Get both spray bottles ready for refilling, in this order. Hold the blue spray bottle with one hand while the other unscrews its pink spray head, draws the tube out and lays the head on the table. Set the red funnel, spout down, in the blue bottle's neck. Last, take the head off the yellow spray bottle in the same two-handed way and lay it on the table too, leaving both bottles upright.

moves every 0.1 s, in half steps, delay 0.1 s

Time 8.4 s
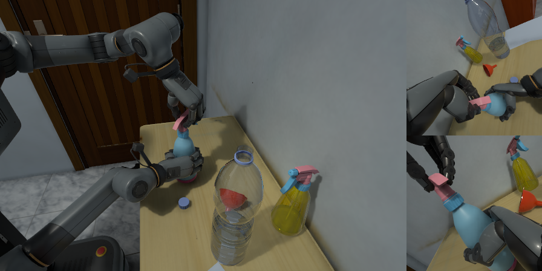C537 R487619384505531595600500494050t516514622i526578623m506583624r483591621e397619278 L488585378487597522405481526012t512469623i524443624m506438625r486434621e415553440

L499500504501422504500e528490473
R503500496 L497500504501404506500t516448465i498526485
L497502504501394506500e539470459
L496502501501392506500e538438460
L496502501501392506500t511449466i498530484e533422455
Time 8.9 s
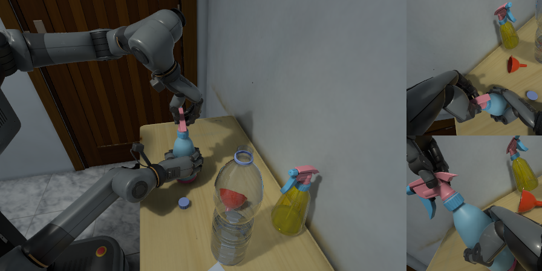C537 R487619384506531595600500494050t516514622i526578623m506583624r483591621e396619278 L487585379476597506413481455011t517467623i525440624m506440625r486439620e421549435

L494504501501392506500e529424453
Rt506549483i498477496 L494504499499392506500e526430450
R502500502500500500500 L494504499499392506500e520438451
L494504497499394504500e515448454
L494506497499394504500e512458458
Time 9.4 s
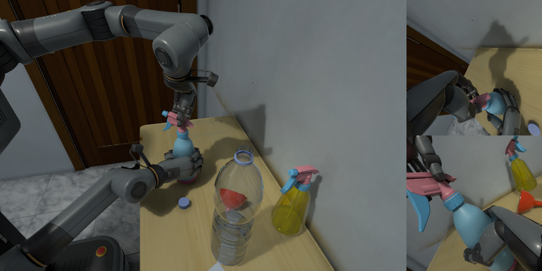C537 R487619384507531595600500493050t517514622i526578623m506583624r483591621e395619278 L487584379482597482490480402011t517467623i525440624m506441624r486440620e427530423

L495506495497392506500e507464463
L495504493495392503500e505478476
L497504493496394501500
L499504494496394501500
R501500504 L499504494496396501500
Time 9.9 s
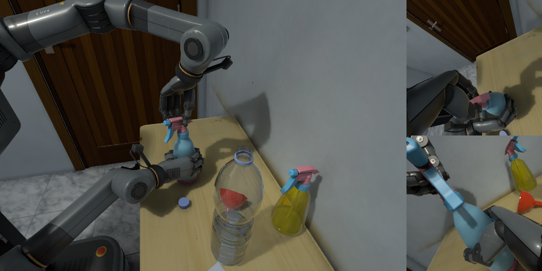C537 R487619383507530595600500493050t517514622i526578623m506583624r483591621e395619278 L487584378508597476582480447010t517467623i525440624m506441624r486440620e429524417

L499504494496402501500e490514529
L501504494496420501500
L501504494496444499500
L501504496496472499500
hold
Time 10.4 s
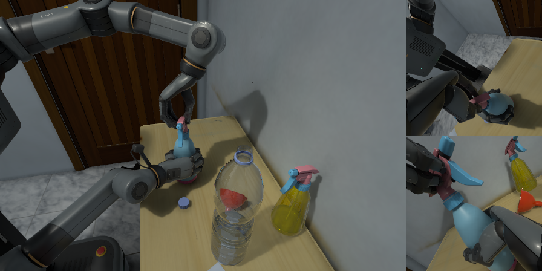C537 R487619383507531595600500493050t517514622i526578623m506583624r483591621e396619278 L487584378520597484598480505010t517467623i525440624m506441624r486440620e427526423

L503504496
L503504496498500498500
Lt507458478i498524489m500513493r500503499
Rt506549484i499477497r500488499 Lt502485495i499509497m500505498r500501500
L502502498t500501500i500499500m500499500r500499500
L502500498t500501500r500498500
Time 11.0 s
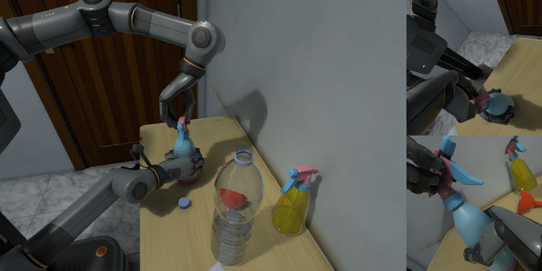C537 R487619383507530595600500493050t517514622i526579623m506583624r484590621e396619278 L487584378520597484598480505012t517469623i525440624m506441625r486440620e427526423

L502496498t500501500i500498500m500498500r500497500
L500480498t500501499i500498500m500497500r500497500
L500462498t500505499i501494500m500494500r499494500
L500446500500512500500t499510500i501488500m500490500r499488501
L500444500500530500500t499513501i501485501m500486500r499485501
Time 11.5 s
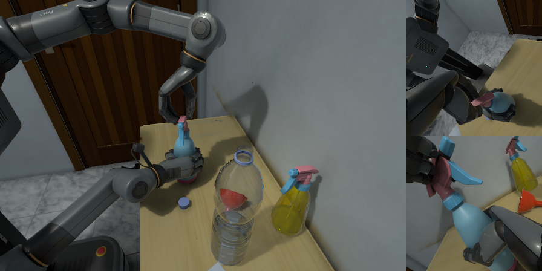C537 R487619384507531595600500493050t518514622i527579624m506583624r484590621e396619278 L487577378520596482598480502025t517475623i525433624m506434625r486433620e427523422

L500462500500560498500t500509501i501490501r499489501
L500484502500588498500i500496500r500496500e507464463
L502496502500604500500t500501500e500450457
L502498500500608500500e495446460
L502500500500610498500e488452475
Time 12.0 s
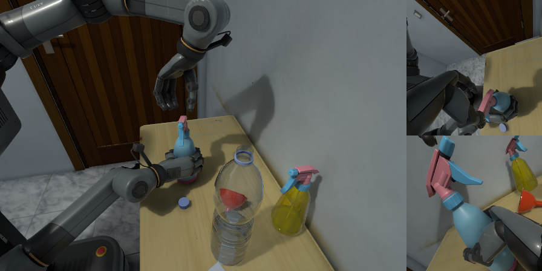C537 R487619384507531595600500493050t518514622i527579624m506583624r484590621e396619279 L487571378504596473576479438044t517484624i526423625m506423625r485423621e427515415

L502500502500612498500
L502500502500614500500
L502500500500612500500
L502500498500612498500e472472527
Rt504549484i499476497r500488500 L502498498500614498500
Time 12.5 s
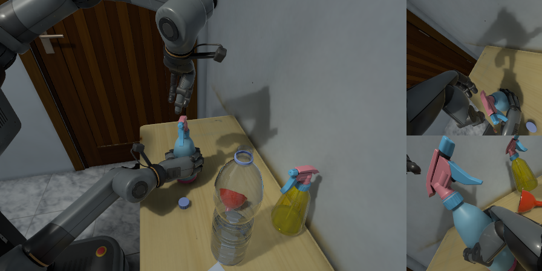C537 R487619384507531595600500493050t518514622i527579624m506583624r484590621e396619278 L487571378477596485473479406044t517484624i526423625m506423625r485423621e421505416

Ri499476497r500488500 L500498498498612498500
Ri499476497r500488500 L500500498498612500500
Ri499476496r500488500 L500500498500608500500
Ri499476496r500488500 L501500496500604500500
Ri499476496r500488500 L501498496498582500500
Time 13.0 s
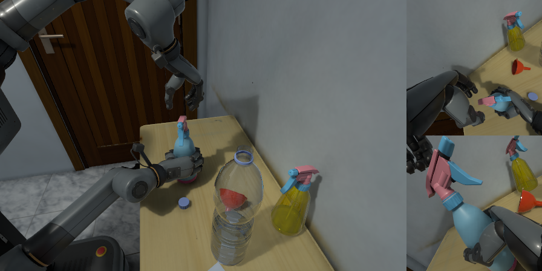C537 R487619384507531595600500493050t517514622i527579624m506583624r483591621e396619278 L487571379476596513405479475044t517484624i526423625m506423625r485423621e413505429

Ri499477497r500488500 L500498500498554500500
Ri499477497r500488499 L500500500498528500500
Ri499477497r500488499
Ri499476497r500488500
Ri499476497r500488500 L500500500500498500500
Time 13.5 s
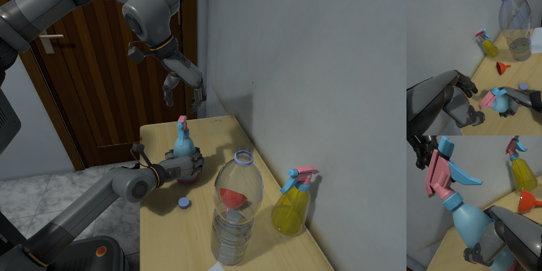C537 R487619384507531595600500493050t517514622i527579624m506583624r483591621e396619278 L488571379480596518402480500044t517484624i526423625m506423625r485423621e411508433

Ri499476497r500488500 L500502500t500496500i500502500m500503500r500502500
Ri499476496r500488500 L501514496t500494500i500505500m500505500r500505500
Ri499476496r499488500 L504528491m500505500
Ri499476496r499488500 L504546491t500495500i500505500m500505500r500505500
Ri499477497r499488500 L503556494t500495500i500504500m500505500r500504500
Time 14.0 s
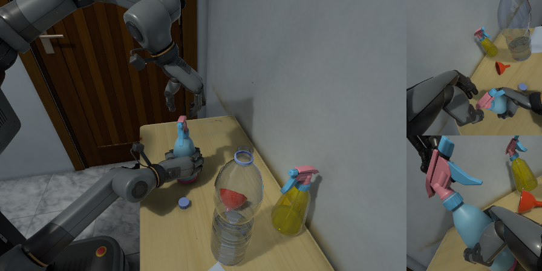C537 R487619384507531595600500493050t517514622i526579624m506583624r483591621e396619278 L488577377480596518402480500033t517478624i526428625m506428625r485428621e413509433

Ri499477497r499488500 L501548496500502500500i500504500m500505500r500504500
Ri499477497r499488500 L500530500t500495500i500504500m500505500r500504500
Ri499476497r499488500 L498516500t500495500i500504500m500505500r500504500
Ri499476497r499488500 Lt500495500i500504500m500505500r500504500
Ri499476497r499488500 Lt500495500i500504500m500505500r500504500
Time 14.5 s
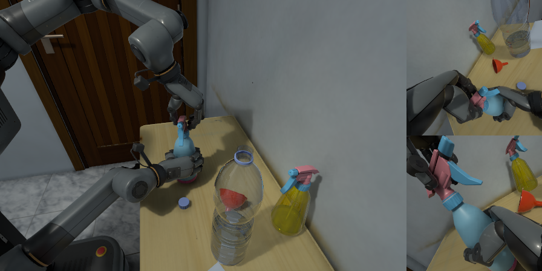C537 R487619384507531595600500493051t517514622i527580624m506583624r483591621e396619278 L488585377480596518402479501020t517471624i525434625m506436625r486434621e415512432

Ri499476496r499488500 Lt500495500i500504500m500506500r500504500
Ri499476496r499488500 Lt500500499i500505500m500500499r500504500
Ri499476496r499488500 L500500500500496500500t500500499i500505500m500500499r500504500
Ri499477497r499488500 L502500500500480500500i500505500r500504500
Rt506549484i499477497r499488500 L506498501500458500500i500503500r500504500
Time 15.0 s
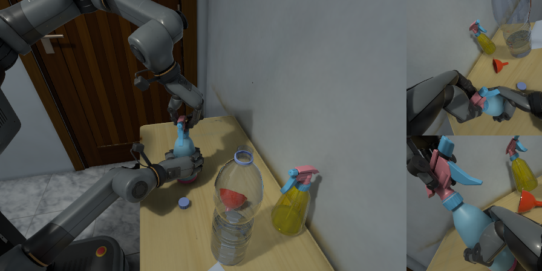C537 R487619384507531595600500493050t517514622i526579624m506583624r483591621e396619278 L488585377479596517402480497016t517471624i525440625m506436625r486440621e415512432

Ri499477497r499488500 L507500503500430500500t502478493i499510496m500507497r500504499
Ri499477497r499488500 L509500506500408502500t506458480i498520490m500513495r500506498e530488449
Ri499477497r499488500 L509498508502398502500t509447466i498528484m500517492r501508497
Ri499476497r499488499 L506498509502394500500i498528484
Ri499476497r499489499 L504498511502392500500i498529484m500518492
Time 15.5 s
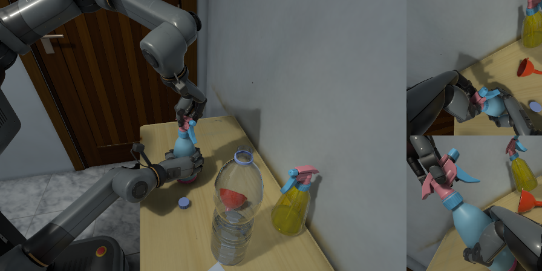C537 R487619384507531595600500493050t517514622i527580624m506583624r484590621e396619278 L490585378474596496438480424011t517467623i524442624m506437624r486441621e423511420

Ri499476497r499488499 L504500511500392502500r501509497
Ri499476496r499488500 L502500511500394502500i498530483
Ri499476496r499488500 L498500510500394500500r501509496
Rt504549484i499476496r499488500 L496500509498394500500
Ri499477497r499488500 L496500509498392500500e511528498
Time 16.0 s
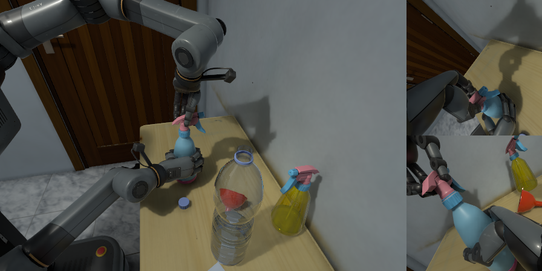C537 R487619384506531595600501493050t518515622i527579624m506583624r484590620e397619278 L490584380489597476530481407011t517467623i524442624m506437625r486442621e429517413

Ri499477497m500481494r499488500 L494498509498392500500e505522507
Ri499477497r499488500 L493498507498392500500
Ri499476497r499488500 L491498504498392500500
Ri499476497r499488500 L491498504498392498500
Ri499476497r499488500 L491498502498392498500
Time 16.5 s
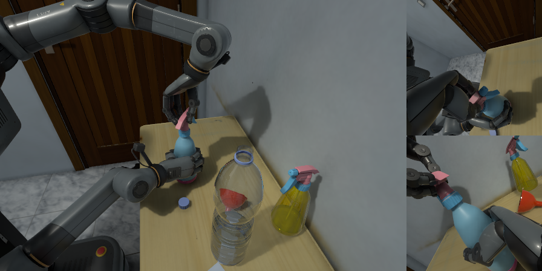C537 R487619384506531595600501493050t517515622i527580624m506583624r484590620e397619278 L489584382512597478592481466011t517467623i524442624m506437625r486442621e429522416

Ri499476496r499488500 L492498500498394498500
Ri499476496r499488500 L493498497498392498500e462490558
Ri499476496r499488500 L493498495501392496500
Ri500477497r499488500 L495496495501392496500
Ri500477497r499488500 L495496493501392496500
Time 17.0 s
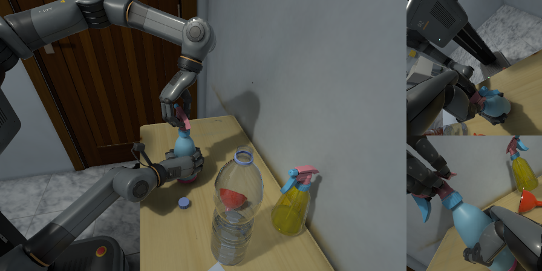C537 R487619384506531595600500494050t517515622i527579624m506583624r484590620e397619278 L486584381525597501573480566011t517467623i525442624m506437625r486442621e419521433

Ri500477497r499488500 L498498491500390498500
Ri500477497r499488500 L500498492500392498500
Ri500477497r499488500 L502498490500394498500e461454513
Ri500477497r499488500 L504498491500396498500e467446500
Ri500477497r499488500 L503494493500412498500t509451468m500519490
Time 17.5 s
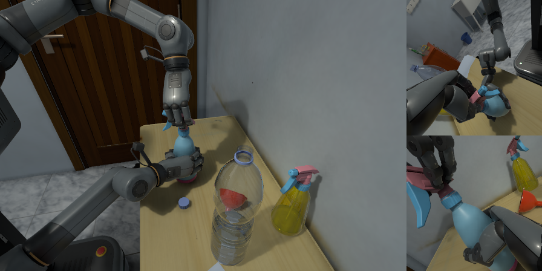C537 R487619384506532595600500493050t517514622i527579624m506582624r484590620e396619278 L486584379515597521493480598010t517466623i525442624m506437625r486441621e410514439

Ri500477497r499488500 L503490494500434498500
Ri500477497r499488500 L502486498500462498500
Ri500477497r499488500 L500488500
Ri500477497r499488500 L500492500
Ri500477497r499488500 L500496500502500500500
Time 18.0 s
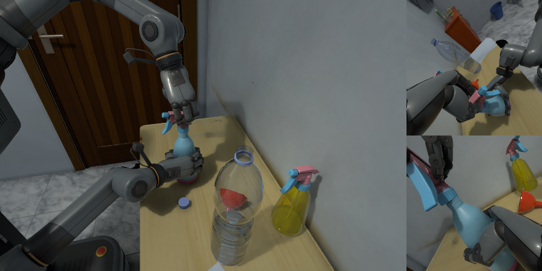C537 R487619384507531595600500493050t517514622i527579624m506582624r483591621e396619278 L486581378506596526454480586010t517466623i525442624m506438624r486441621e406505436

Ri500477497r499488499
Ri500477497r499488499 L500500500500500500500
Ri500477497r498488500 L500498500
Ri500477497r499488500 L500488500
Ri500477497r499488500 L500474500498506500500
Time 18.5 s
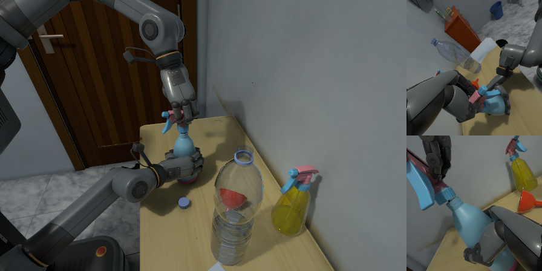C537 R487619384507531595600500493050t517515622i527579624m506582624r483591620e396619278 L486580378506596526454480586010t517466623i525442624m506438624r486441621e406504436

Ri500477497r498488500 L500450502496520499500
Ri500477497r498488500 L497428506492536498500
Ri500477497r498488500 L496410509489552496500
Ri500477497r498488500 L498404510488562498500
Ri500477497r498488500 L500404510488566500500
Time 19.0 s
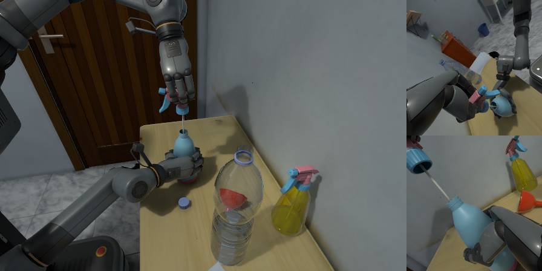C537 R487619384507531595600500493050t517515622i527579624m506582624r483591620e396619278 L485563379515597516483486598010t517466623i525442624m506438624r486441621e403506439

Ri500477497r498488500 L500404508487568502500
Ri500477497r498488500 L503404507491568502500
Ri500477497r498488500 L503412507496562501500e542488451
Ri500477497r498488500 L501430504498548500500
Ri500477497r498488500 L500452500500532500500
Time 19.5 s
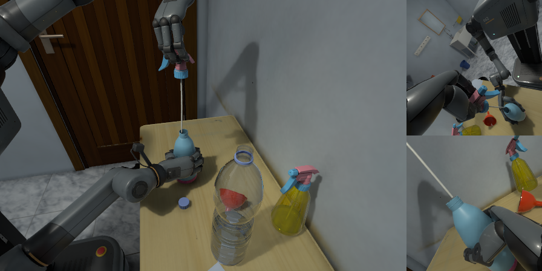C537 R487619384507531595600500493050t517515622i527579624m506582624r483591620e396619279 L486537381519598497544494590010t517466623i525442624m506438624r486441621e412507431

Ri500477497r498488500 L500476500502516500500
Ri500477497r498488500 L502492500502506500500
Ri500477497m499481494r498488500
Ri500477497m499481494r498488500
Ri500477497m499481494r498488500 L502502500500498502500t509454471i498528484m500517491
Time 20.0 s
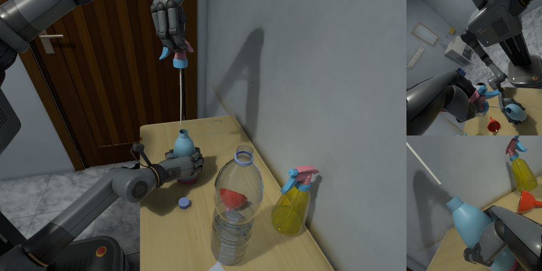C537 R487619384507531595600500493050t517515622i527579624m506582624r483591620e396619278 L486534381518598496551494586010t517466623i525442624m506438624r486441621e414506428

Ri500477497m499481494r498488500 L515508505496492501500t507459477i498525487m500515492r501508497
Ri500477497m499481494r498488500 L532516512487482502500t506465483i498521490m500513494r500507497
Ri500477497m499481494r498488500 L557530523477466504500t504471487i499518492m500511495r500506498
Rt506549484i500477497m499481494r498488500 L577544531467454504500t503478492i499514495m500509496r500505498
Ri500477497m499481494r498488500 L586558539460444505500t502483495i499511496m500508497r500504498
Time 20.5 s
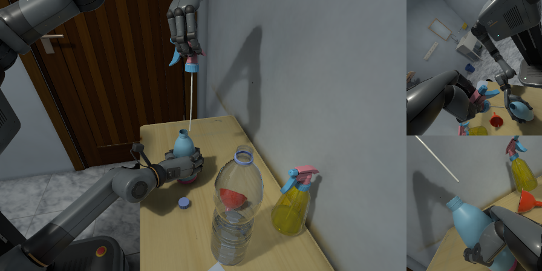C537 R487619384507531595600500493050t517515622i527579624m506582624r483591620e396619278 L497540385518597485530510595011t518467623i525441625m506438624r486442621e417514430

Ri500477497m499481494r498488500 L583568545456436504500t501485495i499510496m500507497
Ri500477497m499481494r498488499 L566574549455434503500t501486496r500502499
Ri500477497m499481494r498488499 L545582549455434503500t501486496i499508497m500506498
Ri500477497m499481494r498488499 L520592553453434503500t501487496m500505498
Ri500477497m499481494r498488500 L496600552455434503500i500507498r500501500e410568578
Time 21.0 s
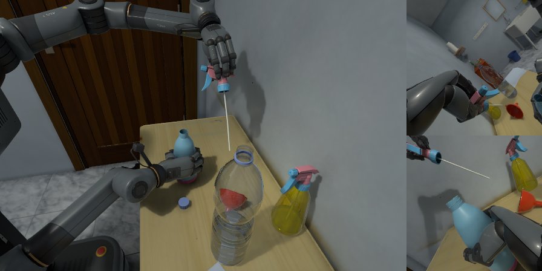C537 R487619384507531595600500493050t517514622i527579624m506582624r483590620e396619278 L513561396531586460472549583012t518469623i525442624m506438624r486443620e408533446

Ri500477497m499481494r498488500 L472604552456438504500t500487497
Ri500477497m499481494r498488500 L456604549458442504500t500488497
Ri500477497m499481494r498488500 L451592542465450503500r500502499
Ri500477497m499481494r498488500 L451578533473460503500e412574524
Ri500477497m499481494r498488500 L452570527477466502500
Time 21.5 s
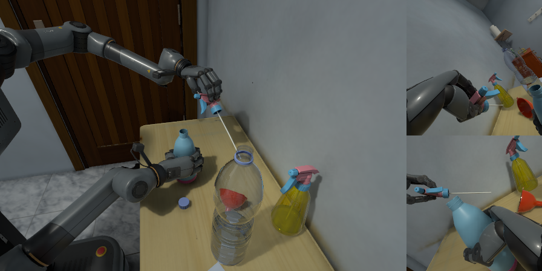C537 R487619384507531595600500493050t517514622i527579624m506582624r483590620e396619278 L505584408549573452440568543012t517469624i525441625m506438624r486442620e386549458

Ri500477497m499481494r498488500 L450572525479468502500i500506498
Ri500477497m499481494r498488500 L448572527479470502500
Ri500477497m499481494r498488500 L451576533479470502500
Ri500477497m499481494r498488499 L460578539482474501500
Ri500477497m499481494r498488499 L475578544488482500500
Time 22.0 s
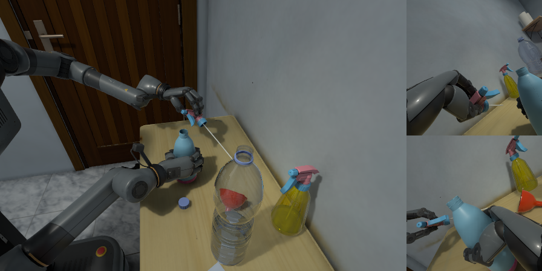C537 R487619384507531595600500493050t517514622i527579624m506582624r483590620e396619278 L491606417562564454431572507012t517469624i525441625m506438624r486442620e359579454

Ri500477497m499481494r498488499 L500568551494490501500
Ri500477497m499481494r498488500 L522556557
Ri500477497m499481494r498488500 L537550562
Ri500477497m499481494r498488500 L545548564
Ri500477497m499481494r497488500 L550546558
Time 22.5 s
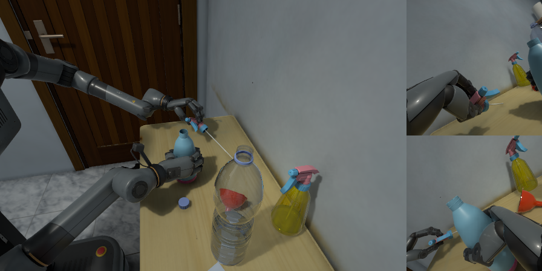C537 R487619384507531595600500493050t517514622i527579624m506582624r483590620e396619279 L497622433564563455431572502013t517469624i525441625m506438624r486443620e367581453

Ri500477497m499481494r497488500 L549546550
Ri500477497m499481494r497488500 L543544539t500488497m500504499r500499500
Ri500477497m499481494r497488500 L533534529
Ri500477497m499481494r497488500 L521522518
Ri500477497m499481494r497488500 L511512508
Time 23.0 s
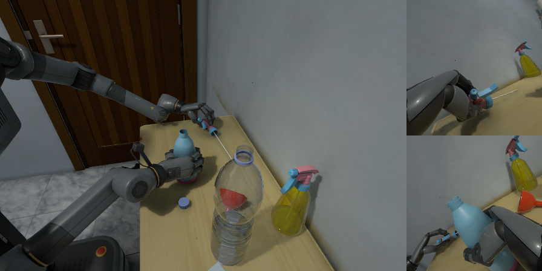C537 R487619384507531595600500493050t517514622i527579624m506582624r483590620e396619279 L506631442564562455431572502012t516469624i525441624m506440624r486442620e382583449

Ri500477497m499481494r497488500 L504506503502498500500
Ri500477497m499481494r497488500
Ri500477497m499481494r497488499 L500500500
Ri500477497m499481494r497488499
Rt503531494i500486499m499488497r499493500 Lt501492498i500504499m500501499
R500498500t500505500i500498500m500498500r500499500 L500500500500500500500t500499500i500501500m500501500
Rt500499500i500501500m500501500r500501500 Lt500501500i500499500m500499500r500499500
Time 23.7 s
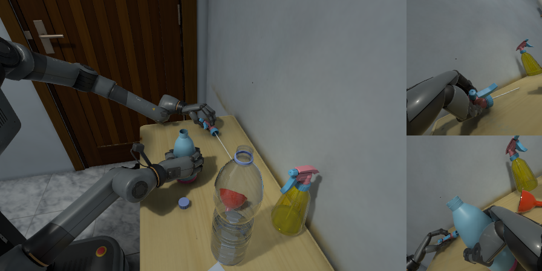C537 R487619384507531595600500493052t517513622i527580624m506583624r483591620e396619279 L507632443564563455431572502013t516470624i525441625m506440624r486442620e384583448

Ri500501500m500501500r500501500 L498500500t500502500i500498500m500498500r500498500
R500500500t500501500i500501500m500502500r500502500 Lt500502500i500498500m500497500r500497500
Rt500501500i500501500m500502500r500502500 L496498499t500502500i500497500m500496500r500497500
Rt500494501i500505501m500507500r499506500 Lt500506499i501492500m500492500r499492501
Rt500488501i501512501m500514500r499512500 L496498499t500508499i501489500m500490500r499488501
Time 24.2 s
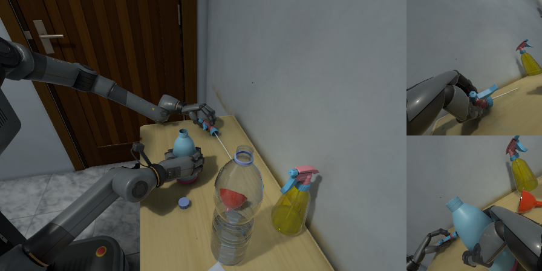C537 R487619384507531595600500493062t517508622i527585624m506587625r483595620e396619279 L507632443564563455431572502021t516473624i525437625m506435624r486438620e383583448

Rt500481500i502518500m500518499r499509501 L496498499
Rt501478496i502522496m500516499r499506501 L494496499
Rt501487498i501513498m500509500r500503501 L494494501i500498500r500497500
Rt500496499i500504499 L491490504t501500500
R499498496t500502501i500498501 L488488508
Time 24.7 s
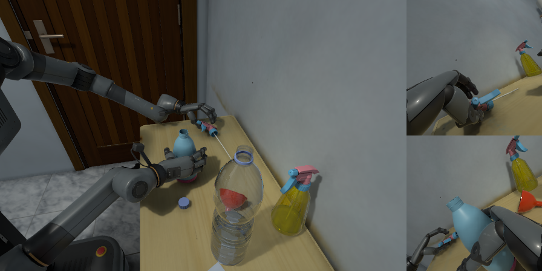C537 R487619384507531595600500493096t517484621i529609622m506607624r482607621e396619279 L505631443564563455431572502036t516480623i526428625m506427624r485427621e381583449

R498492489 L484482509
R497482483e508498477 L482474511
R499470475e515496464 L479462512
R497458471e518494461 L477456514
R498446467e518492461 L479452514
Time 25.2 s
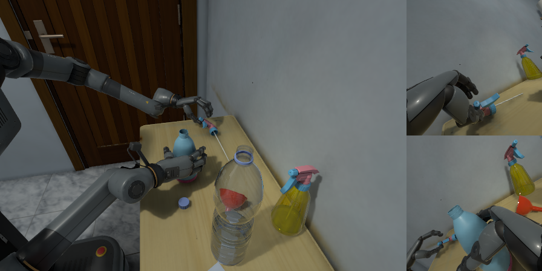C537 R486613379507531595600500493096t517487622i529606623m506607625r482607621e398618272 L500623446564563456431572502036t517480623i526427625m506427624r485427621e374577454

R498436467e519490463 L481452513
R497434471e523488468 L484456509
R497440475 L488464508
R498458481 L493476507
R500474490 L495484503
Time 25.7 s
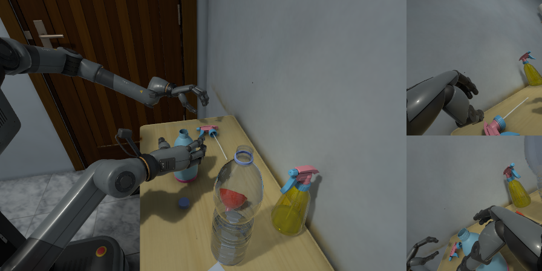C537 R486598372507531595600500493096t517487622i529606623m506607625r482607621e403616265 L496613449564563456431572502036t517480623i526427625m506427624r485427621e369571457

R500488498
hold
hold
hold
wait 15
R503504494489498496500t500509502i499493502m500498500r500498500
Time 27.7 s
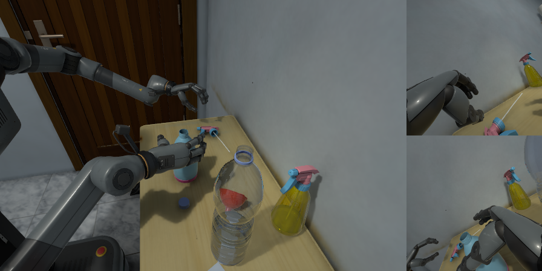C537 R486596371507531595600500493096t517487622i529606623m506607625r482607621e404616264 L496612449564563455431572502036t517480623i526427625m506427624r485427621e368570458

R506510489475496491500t500514502i499487502m500492500r501492500
R511516484456492487500t500517501i498484501m500488500r501489500
R518524481436488484500t499513500i499488500m500488500r501490499
R530532481423482479500t499511500i499489500m500488500r501490499e615430465
R542538484416476480500t500512500i499488500m500488500r501489500
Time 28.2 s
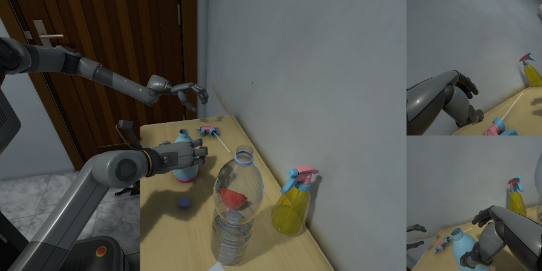C537 R488601367506558581599490500073t517504624i528590625m506596625r483596621e416609257 L496611449564563455431572502036t517480623i526427625m506427624r485427621e368570458

R553538490415472486500t500508500i499489500m500488500r501488500
R555538498416468492500t500505500i500496500m500488500r501488500
R557534503417462498500t500503500i500497500m500495500r500495500 L500500502
R557528503420456505500m500495500r500495500
R555520500425450510500t501509499i499493499m500498499
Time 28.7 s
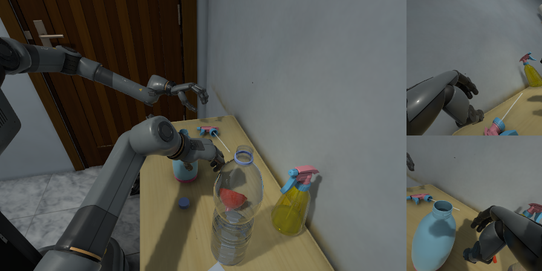C537 R504614363500600509591496542047t517515624i526578625m506579625r484580621e451582267 L496612449564563456431572502036t517480623i526427625m506427624r485427621e368570458

R551516500428446515500t500500499i500499500m500498500r500498500
R548508495433442522500t500507499i500496499m500497499r500499500
R544502494438440527500t499497500i500503500m500500501
R541498490448444529500
R535494486458450529500t500496501
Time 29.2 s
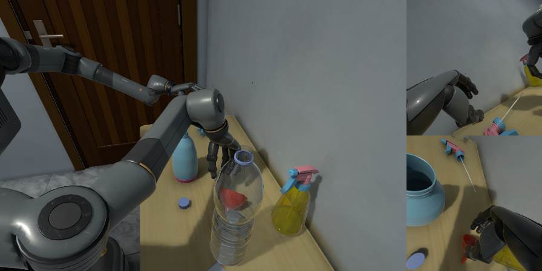C537 R517617360495584446555548568040t517520623i526575624m506577624r485578621e460562295 L496612449564563456431572502036t517480623i526427625m506427624r485427621e368570458

R527492487471462523500
R516494489482474517500
R509496494492486509500
R505498497
hold
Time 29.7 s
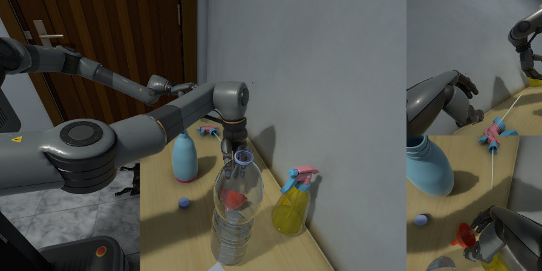C537 R522615357499570429527569568044t517516624i526577624m506577625r485578621e457557311 L496612449564563455431572502036t517480623i526427625m506427624r485427621e368570458

hold
R500508492t500504500i500498501m500496500r500497500
R497516483t500506500i500496501m500494500r500495500
R497528471i500495500
R497536465500498500500t500505500i499494500m500494500r500495500
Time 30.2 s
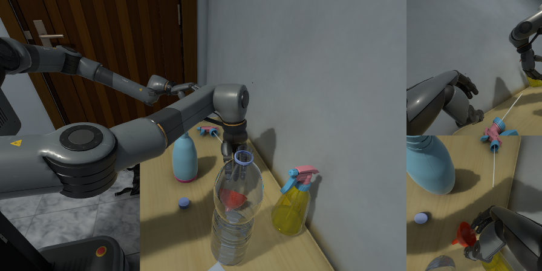C537 R522617354499571429528568568037t517520624i526574625m506573625r485574621e458559305 L496612449564563455431572502036t517480623i526427625m506427624r485427621e368570458

R497538465t500505500i499493500m500494500r500495500
R497530471500498500500m500494500r500495500
R498518481t500505500i499493500m500494500r500495500
R500508492t500505500i499493500m500494500r500495500
Rt500505500i499493500m500494500r500495500
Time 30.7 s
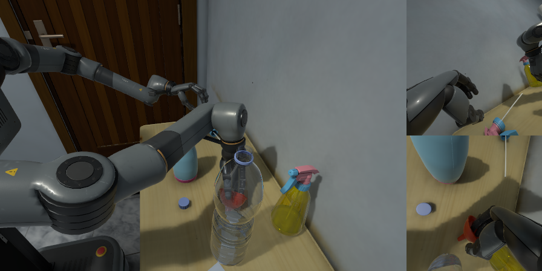C537 R521625347500571429527568568024t517526624i525566625m506566625r486568621e459564298 L496612449564563455431572502036t517480623i526427625m506427624r485427621e368570458

Rt500505499i499493499m500494499r500495500
Rt500505499i499493499m500494499r500495500
Rt500505500i499493500m500494500r500495500
Rm500495500r500495500
Rt500503500i500495500m500495500r500495500
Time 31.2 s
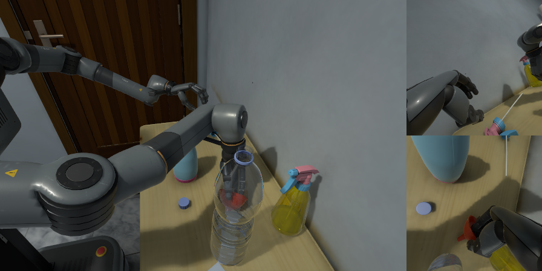C537 R521625347500571429527568568006t517534623i524555625m506556625r486560621e459564298 L496612449564563455431572502036t517480623i526427625m506427624r485427621e368570458

Ri500497498m500499499r501492500
Rt501509497i500494497m500499499r501491500
Rt501515495i499492496m500498498r500498499
R498496500t502516494i499491496r500497499
R498484500t501516495i499490497m500497499r500497499
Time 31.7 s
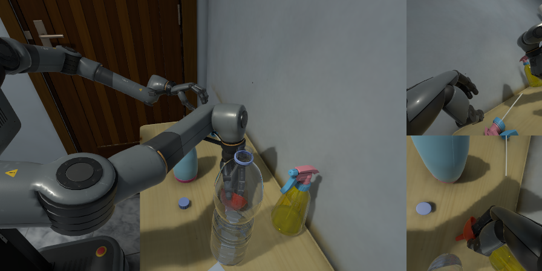C537 R521625347500571429527568568001t517535623i524553625m506552623r487554622e459564298 L496612449564563455431572502036t517480623i526427625m506427624r485427621e368570458

R498468500502500500500r500497499
R493444505508496500500t501514495i499489496r500496498
R482424511517492497500r500496498e515476446
R461412521533486496500
R445406530548480495500
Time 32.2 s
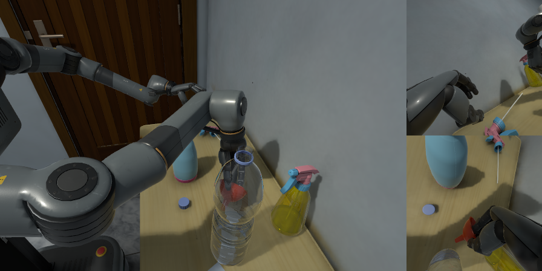C537 R518611349504577436524561575000t517536623i524553625m506551623r487554622e462560286 L496612449564563455431572502036t517480623i526427625m506427624r485427621e368570458

R434404536560476493500
R425404543568472495500
R423408542570470495500
R425410543569472493500
R431418540564474494500
